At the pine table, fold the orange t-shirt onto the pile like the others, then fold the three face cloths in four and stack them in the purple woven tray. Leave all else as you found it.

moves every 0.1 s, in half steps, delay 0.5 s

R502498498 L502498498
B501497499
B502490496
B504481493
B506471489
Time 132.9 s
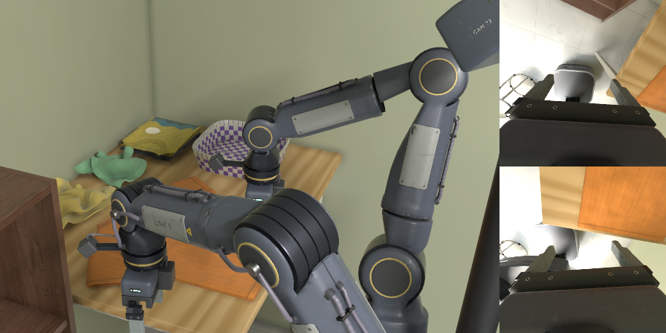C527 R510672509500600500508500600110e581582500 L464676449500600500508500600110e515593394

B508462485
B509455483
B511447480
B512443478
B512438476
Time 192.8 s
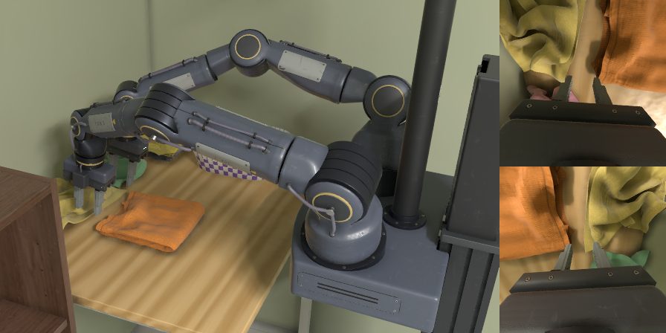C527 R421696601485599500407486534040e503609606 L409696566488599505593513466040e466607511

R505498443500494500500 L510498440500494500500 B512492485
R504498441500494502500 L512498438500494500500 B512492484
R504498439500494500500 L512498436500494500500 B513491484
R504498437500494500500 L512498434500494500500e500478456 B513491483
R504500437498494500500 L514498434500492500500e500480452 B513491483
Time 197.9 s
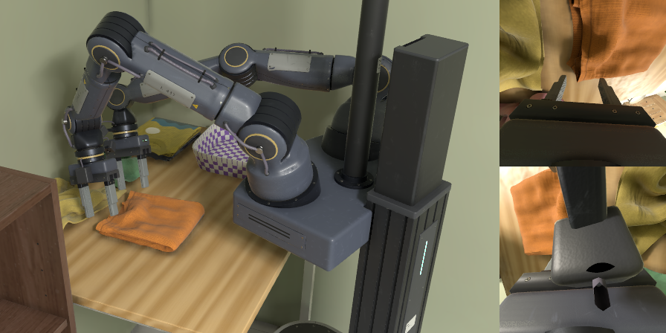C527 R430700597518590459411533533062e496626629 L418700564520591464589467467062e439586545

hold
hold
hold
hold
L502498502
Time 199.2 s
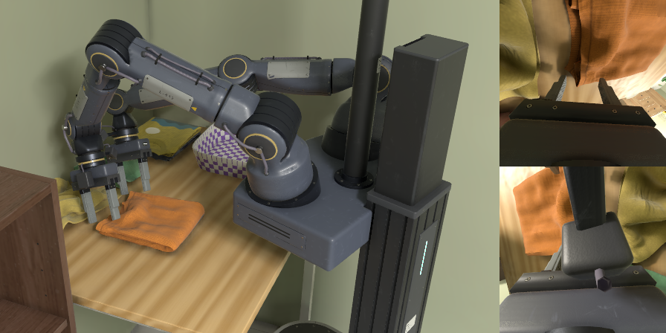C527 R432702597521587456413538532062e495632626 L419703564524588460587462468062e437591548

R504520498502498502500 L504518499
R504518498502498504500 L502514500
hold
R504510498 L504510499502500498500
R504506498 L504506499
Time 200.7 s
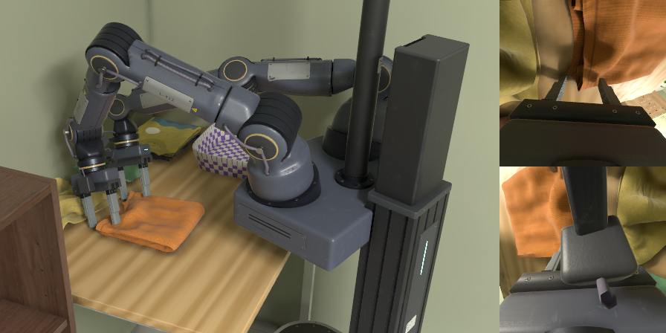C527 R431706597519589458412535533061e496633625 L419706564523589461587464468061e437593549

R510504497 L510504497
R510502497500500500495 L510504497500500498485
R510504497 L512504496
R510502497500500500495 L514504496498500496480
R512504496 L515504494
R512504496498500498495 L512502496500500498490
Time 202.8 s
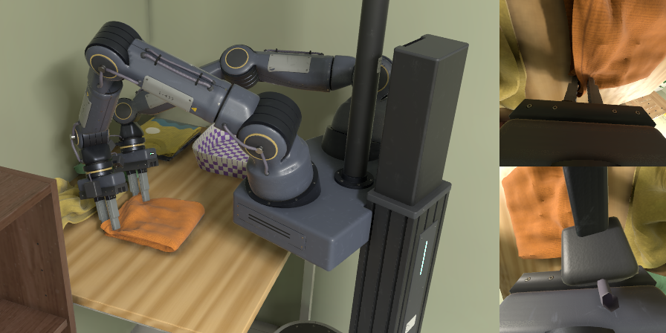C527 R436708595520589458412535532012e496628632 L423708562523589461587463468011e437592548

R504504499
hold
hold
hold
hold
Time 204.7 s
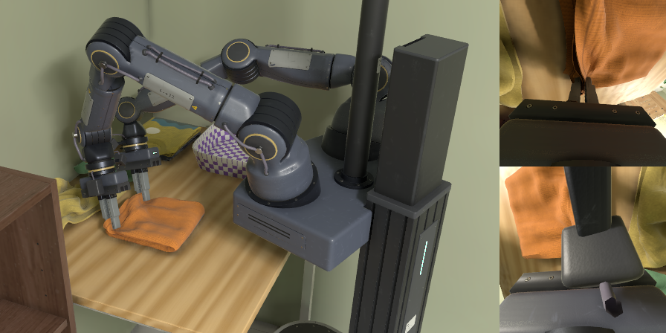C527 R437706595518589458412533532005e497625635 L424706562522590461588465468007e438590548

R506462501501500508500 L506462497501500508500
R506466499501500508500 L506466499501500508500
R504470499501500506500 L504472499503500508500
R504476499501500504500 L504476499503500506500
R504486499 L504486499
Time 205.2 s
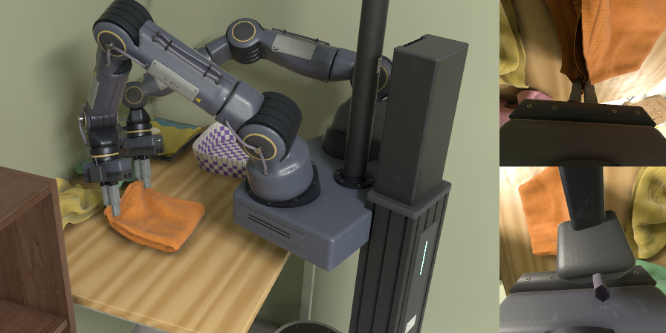C527 R438696595512591460410526533005e500613640 L425696561515592464590473467005e443579544

R504494499500500502500
L502498500
hold
L502498500500500502500
hold
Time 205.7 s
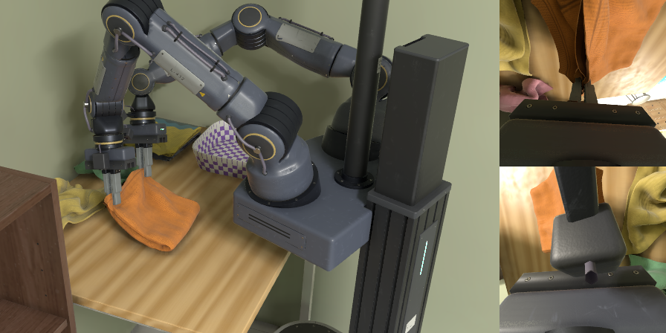C527 R439688595507592461408521534005e502604643 L426688561509594466592479466005e448571542

R502500502
R500500502
hold
hold
hold
hold
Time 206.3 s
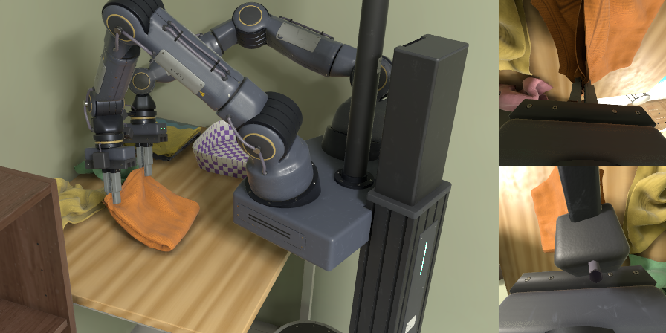C527 R439688595506592461408521534005e503604644 L426688561509594466592479466005e448571542

hold
R502506500504500499500 L502506500502500500500
R502514500506498499500 L500514500506500499500
R500522500508498499500 L500522502508498499500
R500524500510500499500 L500524502508498499500
R500528500510498499500 L498528502510498499500
R500528500510498499500 L498530502510498501500
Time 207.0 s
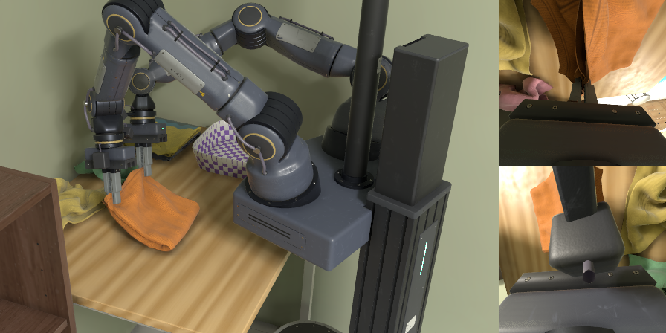C527 R438688595506592461408521534005e503604644 L426688561509594466592479466005e448571542

R500530500512498498500 L500530502510498501500
R500528500512498498500 L500528502510498499500
R500528500510498499500 L498526502510500499500
R500526502510498501500 L498526502510500499500
R502522500508498499500 L500522502508498499500
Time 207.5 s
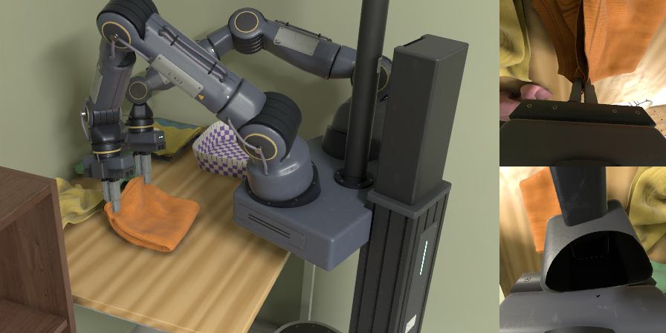C527 R438695595508594468408520534005e500607639 L425694561511595472592480466005e446575540

R500516500506498499500 L500516502506498501500
L502510502
R502500500502500500500
L502498500500500500500
hold
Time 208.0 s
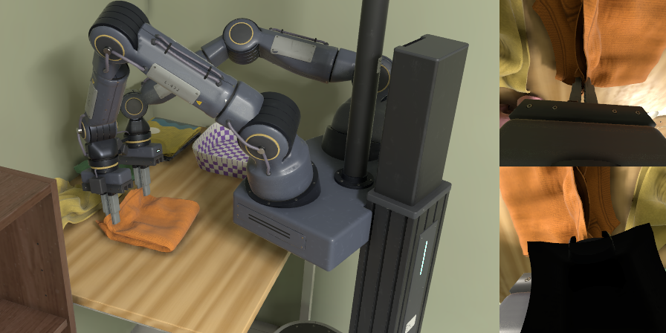C527 R437703595510597478408518534005e497611632 L424703562512597481592482465005e442580537

hold
hold
hold
hold
hold
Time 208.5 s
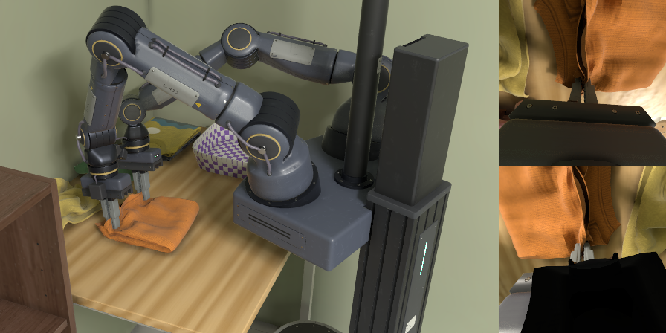C527 R437705595512598481408517534005e497613630 L424705562512598484592483466005e441581537

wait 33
R504498498500498502500 L508496497
R507496493502494504500 L513494494502500502500
R509492489503492506500 L519494491505500505500
R508492487503490506500 L523492491505498505500
R507494489503490506500 L521492493502498504500
R505494491502494504510 L516494496502500504510
R501496496502496502505 L506498499502500502505
R500500500500498500515 L500500500500500500515
R496504502500500500500 L496502502
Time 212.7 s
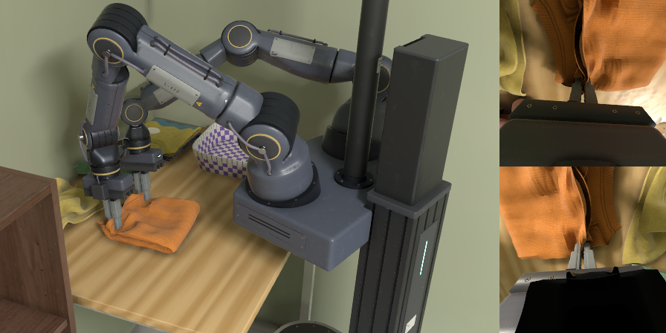C527 R438705593510598483406515531005e497611629 L426705561511598486593485465005e442579536

R494502503500500500515 L494502503500500502515
R492500503 L492500503
R492500503500500502513 L492500503500500500513
R490502503 L491500505
R488500504500500500510 L491500505500500500510
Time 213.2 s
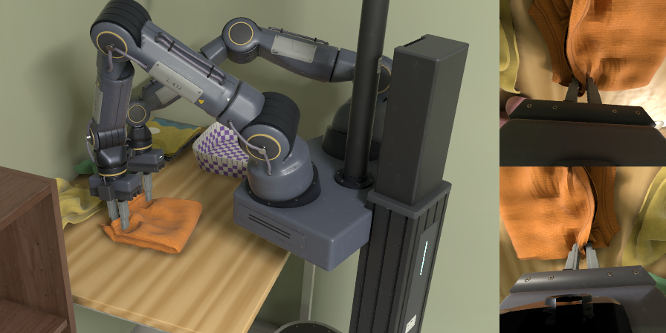C527 R438704591508599485404512526015e497609628 L429704560509599488593487466015e444577535

R488500504 L491500505
R488500504500500500510 L491500505500500500509
R492498503 L495498505
R496498501 L496498502
R500498500
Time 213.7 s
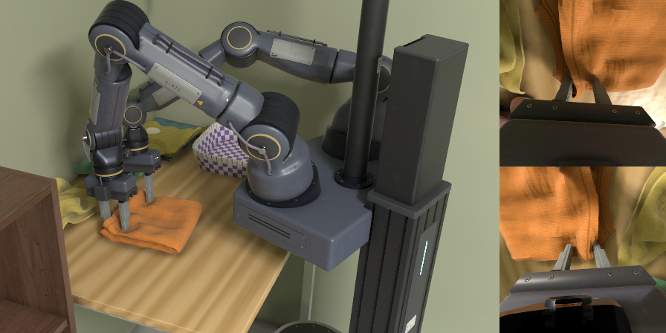C527 R435705592508599485404512526040e496612627 L426705561509599488593488466039e443578535

hold
hold
hold
hold
hold
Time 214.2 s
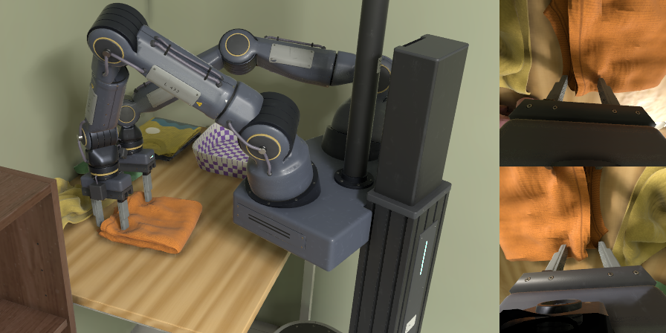C527 R432705593508599485404512526060e495615625 L424705562509599488593487466058e442580536

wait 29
R504502499 L502500500
R504508498502500498500 L504506498502500498500
R505512495503500496500 L505510495
R505512493503500496500 L505510493501500496500
R507512495503500496500 L505510493501500496500
R508510497504500498500 L505510495502500498500
R506510497504500498500 L504510498
R506514497 L504512498
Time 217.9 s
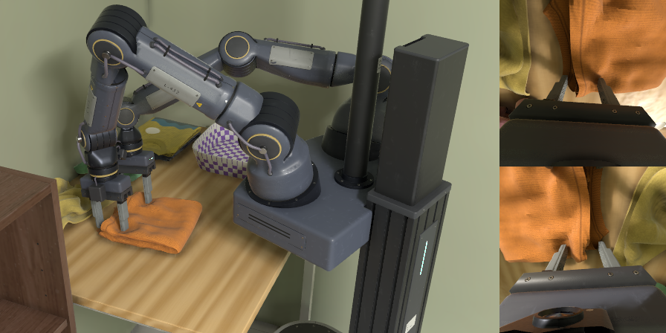C527 R432706593510599486404513526060e495616624 L424706561510599488593487466058e441580535

L504510498500498498500
R506510497 L504506498
R506508499
R506506499 L504504498
hold
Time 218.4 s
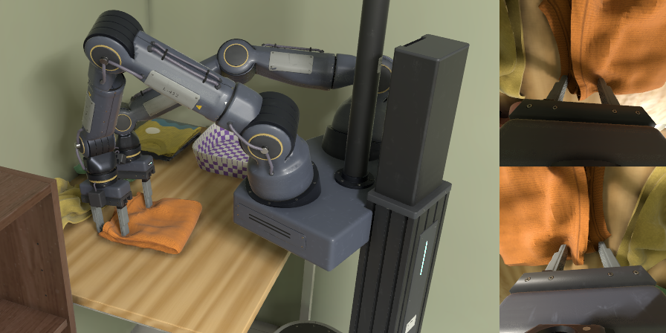C527 R433709592512599489405515527060e494620620 L424708560511599490593486465058e440583534

R506504497
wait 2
R506504497498500498495 L506504497500500498495
R508506497 L508504497
R510506497498500500490 L510504497498500498490
R512506496 L510504497
R514506496500498498494 L510504497498500498495
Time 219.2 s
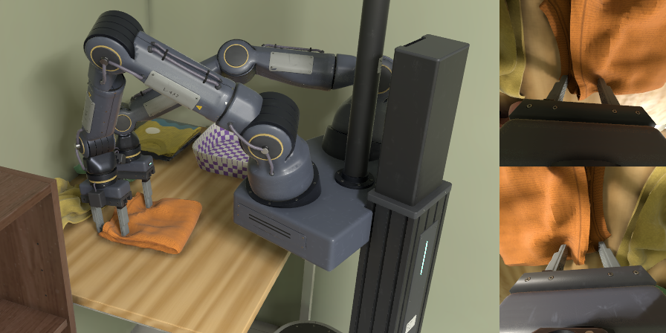C527 R433709592512599490405515527060e494620619 L424708560512599490593486466058e440583533

R514506496 L512504496
R512506496500500498494 L512504496500500498495
R512506498 L510504497
R510508499500500500494 L510504497500500498494
R510508499 L512506496
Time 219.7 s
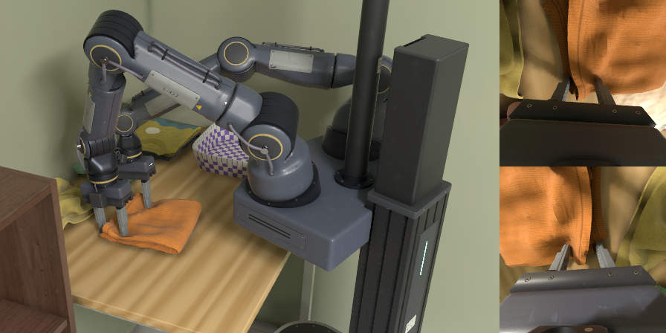C527 R434709591512599489405514527046e495619620 L425708560512599490593485466043e440582533

R510506499500500500495 L509504495500500500495
R512506498 L509504495
R510508499500500500493 L510506497498500498495
R510508499 L512506496
R508508499500500500494 L510506497500500500494
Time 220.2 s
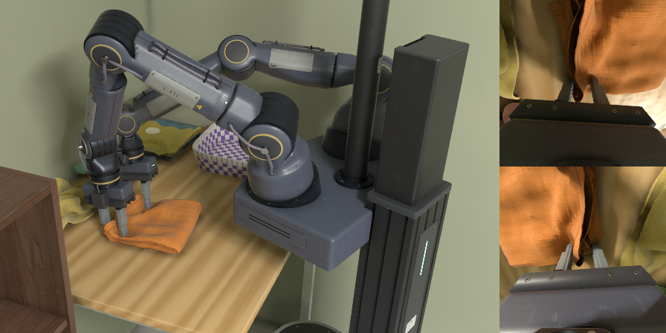C527 R435709591513599489405515527035e495618621 L427709560512599490593485466033e440582533

R510508499 L511504494
R510508499500500502490 L509506495500500500490
R512508498500498502490 L510506497498500500491
R512508498500498500494 L510506497498500500494
R510508499500500500494 L508504497500500500494
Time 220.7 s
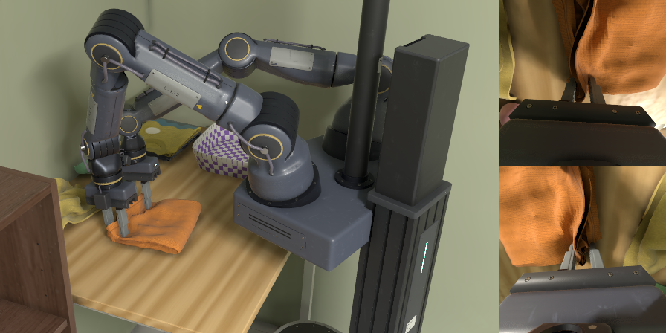C527 R437709590513599489405516527024e495616622 L428709559512599490593485466024e441582533

R508508499500500500495 L508504497500498500494
R506506501
hold
hold
L504506499
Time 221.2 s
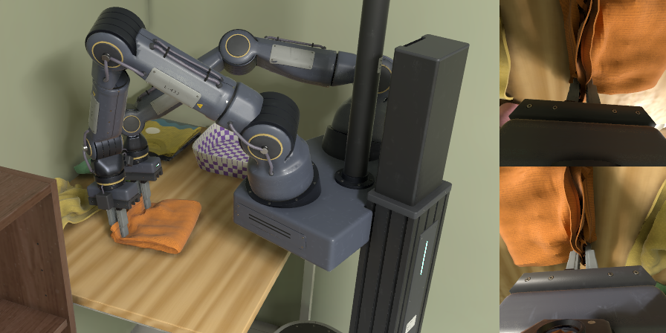C527 R438709590513599489405515526009e495615623 L429709558512599490593485465011e441581534

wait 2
R508500501 L504500498
R510492501500502502500 L506492497500502502500
R510480501499504504500 L508480497499502504500
R510466501497504506500 L508468497499500506500
R512456498497504508500 L510458497499500508500
R514452498497504508500 L509452495497500508500
R514454498497504508500 L508454497497500508500
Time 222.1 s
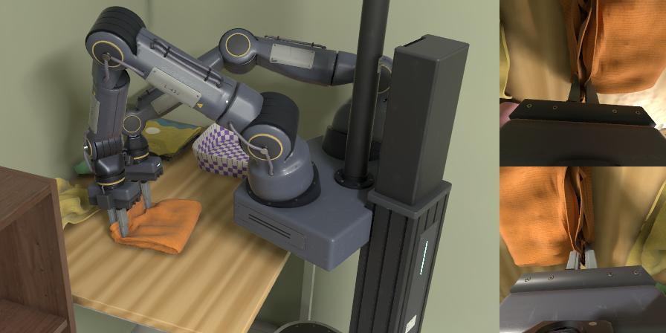C527 R438708590513599489405515526008e495614623 L429708558512599490593485466008e441581533

R512454498497504506500 L508456497499500506500
R512454498497504506500 L510454497497502506500
R512452496495504509500 L510452497497500508500
R514450498495504509500 L510450497497500508500
R514448498495504507500 L510448497497500506500
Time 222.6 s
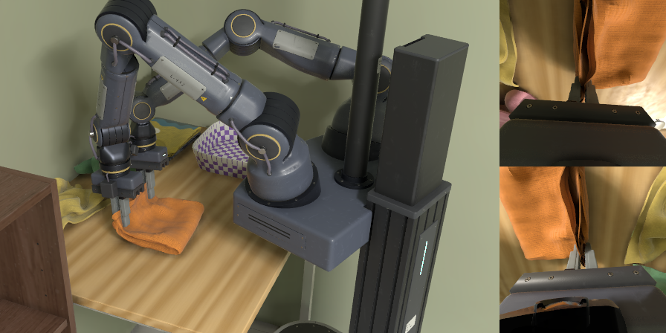C527 R441699589506599486405510529008e498602628 L431699557506599488593490466007e448572533

R514452496495504507500 L508452499497500506500
R514456496497502506500 L508456499497500506500
R512466498497500504500 L506468497497500504500
R508478499499502504500 L504480498496500502500
R504488499498502502500 L502488500498500502500
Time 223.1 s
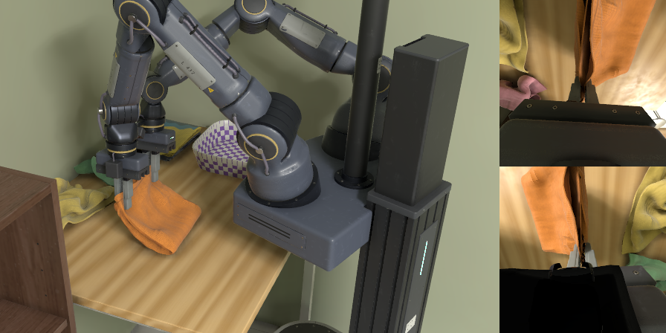C527 R444687589498598482406504533008e504590633 L433686556499599486594496465007e457561531

hold
hold
hold
hold
hold
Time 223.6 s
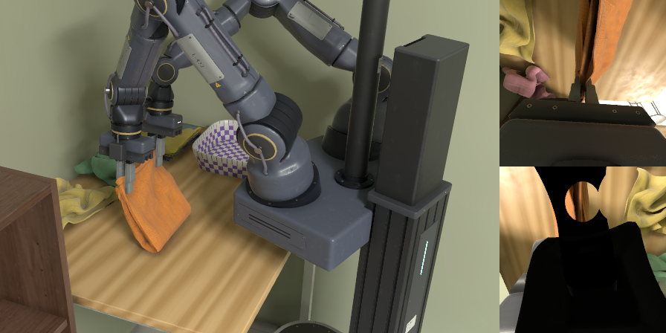C527 R446677588493598479406500535008e509582636 L434677556495598484594499465007e465555528

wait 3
R502484504500502502500 L502484504500502502500
R505468509501504504500 L503468510498504502500
R510446515499508504500 L504448518497508504500
R513432521497510506500 L501434524497510506500
R515424524497512508500 L502426530497512508500
R515426526497514508500 L502426534497514508500
R516438528499514508500 L501438538497514508500
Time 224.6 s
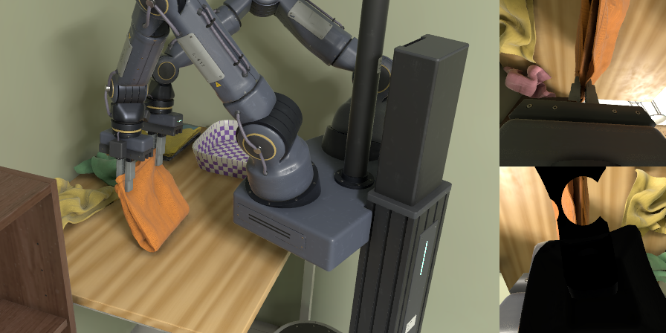C527 R446675588493597479406500535008e510581637 L434675556494598484594500465007e466555528

R514454530499514508500 L501454540499514508500
R513470535499516508500 L500470544499516508500
R515482538501518508500 L500484548501516508500
R516488544501520508500 L499490557501518508500
R516490548501520510500 L498490565501520510500
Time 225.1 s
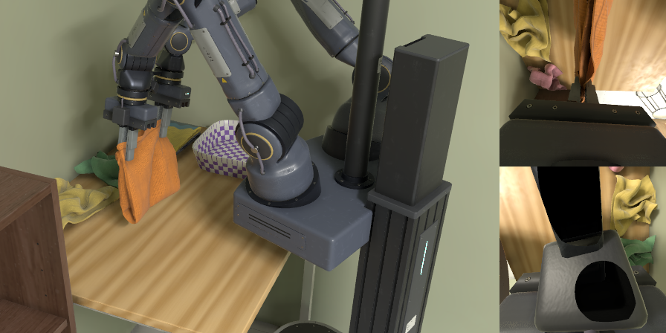C527 R449657594484596478411495544008e521569641 L434657564486597482589504455007e476549525

R517490552503520510500 L497490571504522512500
R517490556503522510500 L498490575504522512500
R516492560503524510500 L496490581503524510500
R516492564504526512500 L497492585503526510500
R516492564504526512500 L497494587504526512500
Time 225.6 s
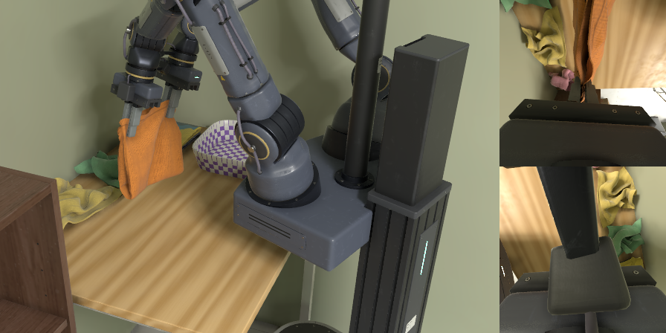C527 R452650604473595481419489558008e533561645 L433650576477596485581510443007e476549528

R516492564504526512500 L497494589504526512500
R514494565503526510500 L495494589504524512500
R515494567503526510500 L496494591504526512500
R514496563503524510500 L497496587504526512500
R512496563503524510500 L497496587505524509500
